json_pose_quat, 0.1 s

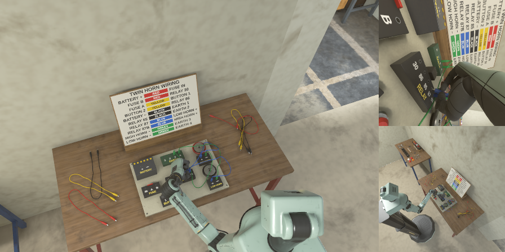R 606 23 66, 5 -69 -72, 100 1 6, 0, tips 23 44 129, 25 67 131, 8 54 76, -13 51 67. Base. Camera -64 308 1574, 52 -21 -83, -34 -94 3
{"arm": {"position": [0.606, 0.023, 0.066], "rotation": [0.286, 0.661, 0.650, -0.242], "gripper": 0.000, "thumb": [0.023, 0.044, 0.129], "index": [0.025, 0.067, 0.131], "middle": [0.008, 0.054, 0.076], "ring": [-0.013, 0.051, 0.067]}, "base": [0.000, 0.000, 0.000]}

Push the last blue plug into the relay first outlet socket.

{"arm": {"position": [0.608, 0.020, 0.062], "thumb": [0.023, 0.048, 0.126], "index": [0.025, 0.062, 0.129], "ring": [-0.013, 0.052, 0.068]}}
